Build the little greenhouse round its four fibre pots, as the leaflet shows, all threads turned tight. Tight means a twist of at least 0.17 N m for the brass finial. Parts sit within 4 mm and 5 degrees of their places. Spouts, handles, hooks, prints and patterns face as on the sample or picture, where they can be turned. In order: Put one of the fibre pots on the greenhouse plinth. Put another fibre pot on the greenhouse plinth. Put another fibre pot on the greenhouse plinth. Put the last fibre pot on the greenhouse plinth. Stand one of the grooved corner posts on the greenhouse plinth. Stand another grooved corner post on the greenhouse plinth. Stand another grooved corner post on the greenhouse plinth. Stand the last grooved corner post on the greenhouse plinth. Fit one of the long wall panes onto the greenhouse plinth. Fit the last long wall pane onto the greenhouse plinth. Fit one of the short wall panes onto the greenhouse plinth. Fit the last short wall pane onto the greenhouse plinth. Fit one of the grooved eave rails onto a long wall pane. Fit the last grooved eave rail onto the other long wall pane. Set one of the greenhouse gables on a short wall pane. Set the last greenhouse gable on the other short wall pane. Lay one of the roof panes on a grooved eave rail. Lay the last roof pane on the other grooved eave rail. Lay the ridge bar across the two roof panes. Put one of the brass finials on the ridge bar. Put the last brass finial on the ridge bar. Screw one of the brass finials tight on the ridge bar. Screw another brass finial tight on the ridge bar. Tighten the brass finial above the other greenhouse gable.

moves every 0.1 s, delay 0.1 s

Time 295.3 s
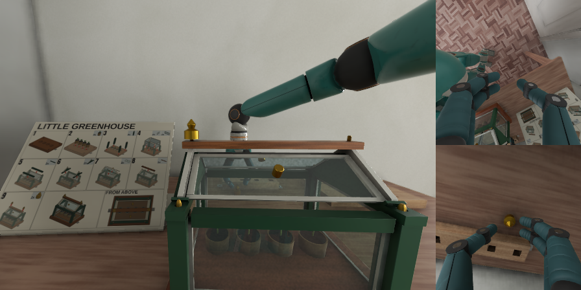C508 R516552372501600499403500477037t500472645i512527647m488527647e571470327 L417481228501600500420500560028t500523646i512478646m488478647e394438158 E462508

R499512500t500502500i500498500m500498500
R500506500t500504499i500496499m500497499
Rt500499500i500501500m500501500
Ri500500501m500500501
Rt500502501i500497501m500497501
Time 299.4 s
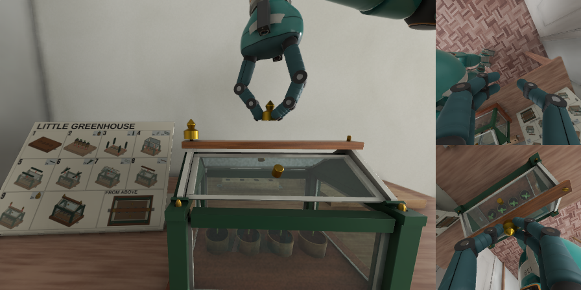C508 R519494310503600497587496451013t500485644i512515646m488515646e592446316 L417481228501600500420500560028t500523646i512478646m488478647e394438158 E462508

B485482451
B485481448
B487484456
B492490474
hold
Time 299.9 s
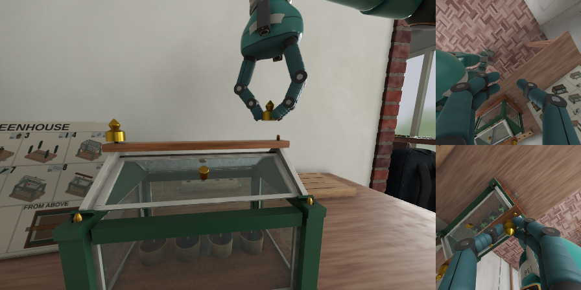C508 R519494310503600497587496451013t500485644i512515646m488515646e591446315 L417481228500600500420500560028t500523646i512478646m488478647e393438158 E462508

hold
hold
hold
hold
hold
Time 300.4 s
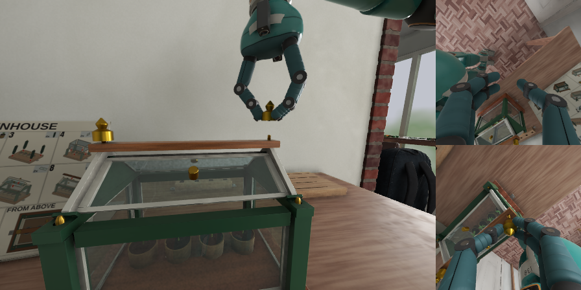C508 R519494310503600497587496451013t500485644i512515646m488515646e592446316 L417481228501600500420500560028t500523646i512478646m488478647e394438158 E462508

hold
hold
R500508502 L504500507500497500500t500506500i500494500m500494500
R501515503501499499500 L509501516500493500500
R501511503 L516502530500486500500
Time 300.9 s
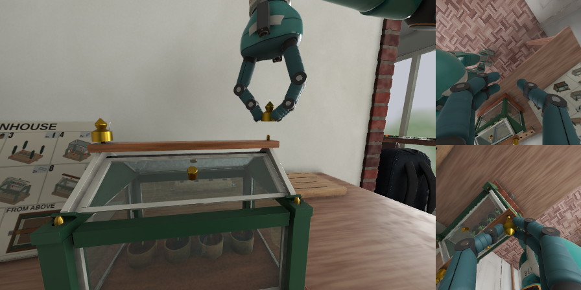C508 R519495310503600497587496451013t500485644i512515646m488515646e592447316 L418481229501600500419500559030t500524646i512477646m488477647e394438160 E462508

R500503502 L522503542500481500500
L526503550500477500500
R500500500 L529504554500475500500e512486559
L530504556501475500500e518486558
L530503556501474501500
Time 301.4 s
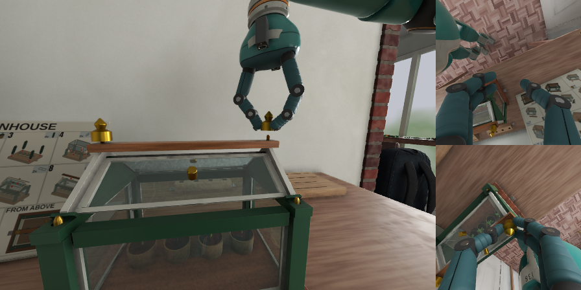C508 R519498311504600498588495452013t500485644i512515646m488515646e591448316 L431483255501600500402501522040t500529646i512472646m488472647e398431192 E462508

L530504555501474500500
L530504556501475500500
R500500500 L530504556501475500500
L529504555501475500500
L526506549501477500500
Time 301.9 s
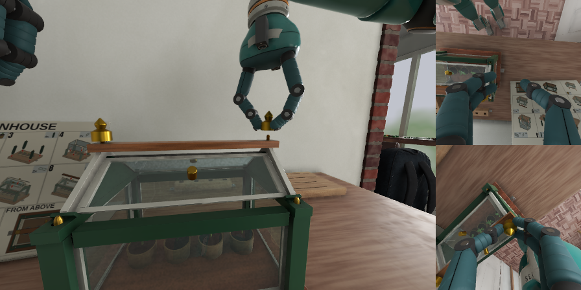C508 R519498311504600498587495452013t500485644i512515646m488515646e591448316 L448485286500600500404500474040t500529646i512472646m488472647e416429222 E462508

Rt500524488i500478490 L521507540501481500500
L513507526501488500500
L506506513501493500500
L502504505
hold
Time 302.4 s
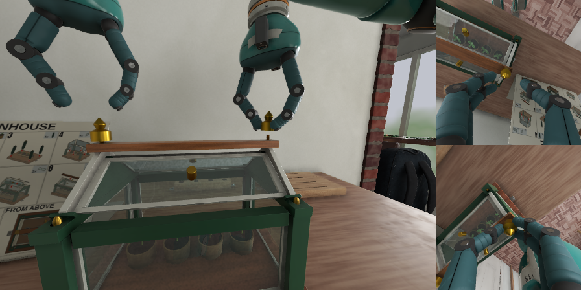C508 R519498311504600498588495452013t500485644i512515646m488515646e591448316 L456489302500600501414501450040t500529646i512472646m488472647e426432233 E462508

hold
hold
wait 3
L500499499
hold
hold
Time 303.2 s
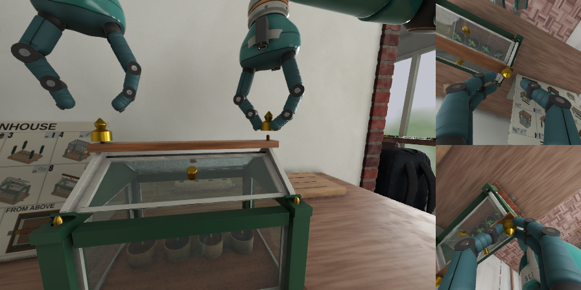C508 R519498311504600498587495452013t500485644i512515646m488515646e591448316 L456488302500600501413501450040t500529646i512472646m488472647e426432233 E462508

hold
R500501500500500501500
R500502500
R501504500501500502500
R501505500501500503500
R501504500
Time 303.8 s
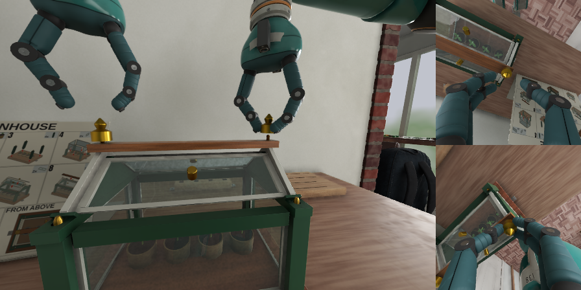C508 R520499311502600499588498452013t500485644i512515646m488515646e593448316 L456488302500600501413501450040t500529646i512472646m488472647e426432233 E462508

R500504500
R499504500
hold
R500501500
hold
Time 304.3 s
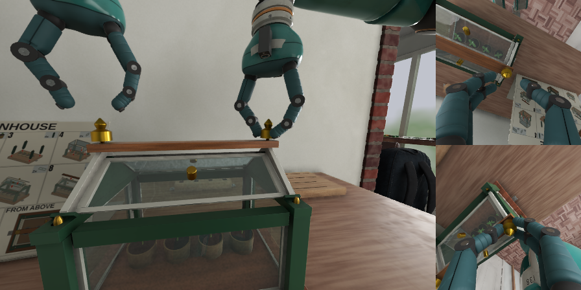C508 R520501311501600499588499452013t500485645i512515646m488515646e594449315 L456488302500600501413501450040t500529646i512472646m488472647e426432233 E462508

hold
L501504501
L501508501
L501513500499500500500
L501516500t500495500i500504500m500505500
L501517500i500505500
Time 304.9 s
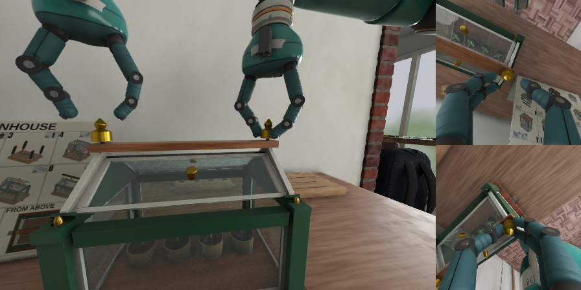C508 R520501311501600499588499452013t500485645i512515646m488515646e594449315 L457493302500600500414501450040t500529646i512472646m488472647e425433234 E462508

L500515500t500495500m500506500
L500511500t500496500i500505500
L500507500t500495499m500504499
L500503500t500499500m500501500
hold
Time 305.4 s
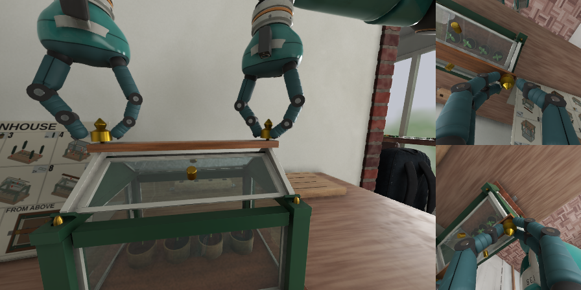C508 R520501311501600499588499452013t500485645i512515646m488515646e594449315 L457499302500600500413500450025t500521645i512479646m488480646e424436235 E462508

hold
Rt500522490i500479490m500482493 Lt500496500i500504500m500504500
Rt500520491i500480491m500483494 Lt500495500i500505500m500505500
Rt500519492i500482492m500485494 Lt500495500m500505500
Rt500518492i500483492m500486494 L499501500t500495500i500505500m500505500
Rt500517493i500484493m500487495 Lt500494498i500504499m500504499
Rt500516493i500485493 Lt500485493i500512495m500511495
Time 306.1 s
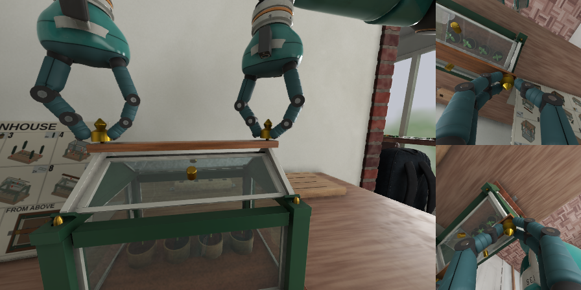C508 R520501311501600499588499452013t500484645i512514646m488515646e594449315 L457499302500600500413501450017t500517646i512483647m488484647e424436235 E462508

R500500500500504500500i500485494m500488495 L500500500500504500500t500478489i500517492m500517492
R501500500500523500500t500515493i500486494 L500500500500523500500t500482491i500515494m500514494
R501500500500543500500 L500499501500543500500t500483492
R501500500500552500500m500489496 L501499501500552500500
R501500499500554500500e500494497 L501500501500554500500t500485493i500513495m500511496
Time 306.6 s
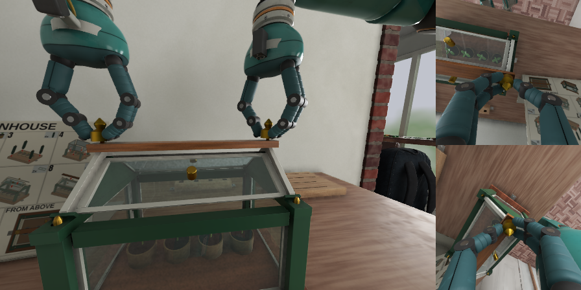C508 R520501311501600499567499426014t500483645i512514646m488514646e594448315 L457499302500600500402500481014t500515645i512484646m488485646e423438235 E462508

R501500499500555500500t500518493i500485494m500488496 L501499501500555500500t500488495i500511496m500509497
R501500499500555500500 L501499501500555500500i500510496m500508497
R501500500500554499500 L501499501500554500500
R501500500500555499500 L501500500500554500500
R501501499500555500500 L500500500500555500500e499505501
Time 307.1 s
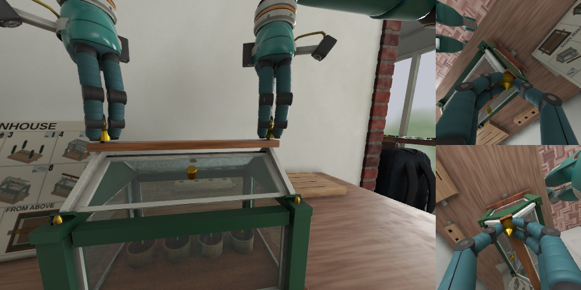C508 R520501311501600499472499404014t500483645i512514646m488515646e595447314 L457499303500600500433500574014t500516645i512483646m488485646e422443237 E462508

R501501499500554500500t500516493i500486494m500488495 L501499500500554499500
R500500499500554500500 L501499500500554499500
R500500499500555500500t500515494i500487495m500489496e500495498 L501500500500555500500
R500500499500554500500 L501499500501554500500
R500500499500555500500 L501499500500554500500
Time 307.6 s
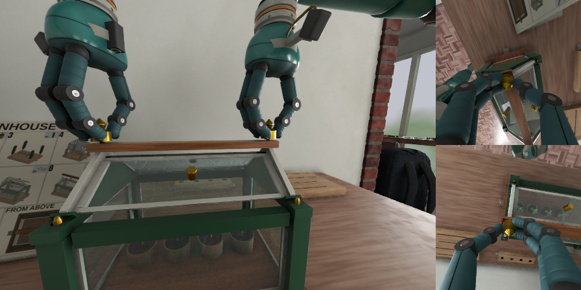C508 R521501310501600500401501485014t500483645i512514646m488515646e595445313 L457499303500600500538500593014t500516645i512483646m488485646e421448238 E462508

R499501499499555500500 L501500499500555500500
R500501500499554500500 L501500499500555500500
R500500500500554500500 L500499499500554500500
R499500500500554500500t500514494e499496499 L500500499500554500500
R499501500500554500500i500488495 L500500499500554499500
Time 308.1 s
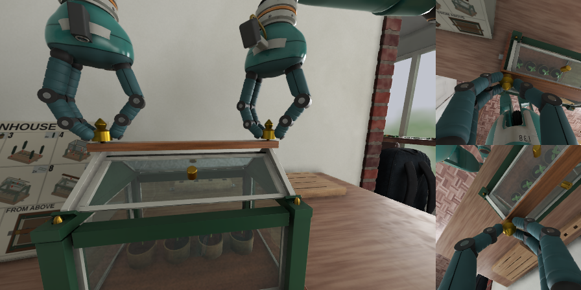C508 R520501310501600499429501570014t500483645i512514646m488515646e595445313 L458499302500600500597500525014t500516645i512483646m488485646e420451239 E462508

R499500500500554500500 L500500499500554500500
R500500500500554500500 L500499500500554500500
R500501500500555500500 L500499500500555500500i500512496m500509497
R500500501500555500500e499495499 L499500499500554500500
R499500501500553500500 L499500499500554500500
